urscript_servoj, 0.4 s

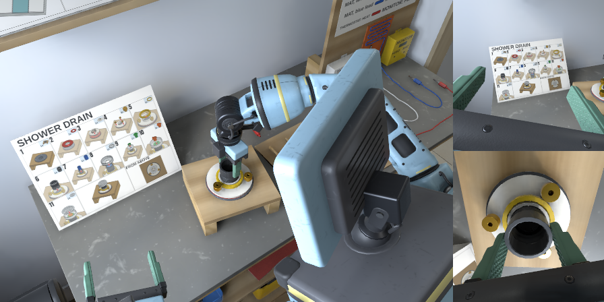R joints 149 7 -125 76 -51 72 149, 561 -44 992, 0 0 -100, -99 10 0, 57. L joints 35 47 47 143 -101 71 -7, 414 373 1180, 93 -36 -7, -36 -88 -29, 110. Torso joints 387. Base. Camera 18 448 1910, 49 -43 -76, -67 -74 -1
servoj([2.6076, 0.1236, -2.1795, 1.3297, -0.8901, 1.2596, 2.5994]) # right
rq_move(124) # right
servoj([0.6146, 0.8267, 0.8283, 2.4999, -1.7710, 1.2459, -0.1236]) # left
rq_move(0) # left
set_torso([0.387])
set_base([0.000, 0.000, 0.0000])

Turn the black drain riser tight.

servoj([2.6050, 0.1195, -2.1790, 1.3185, -0.8878, 1.2725, 2.5940]) # right
rq_move(96) # right
set_base([0.000, 0.000, -0.0002])
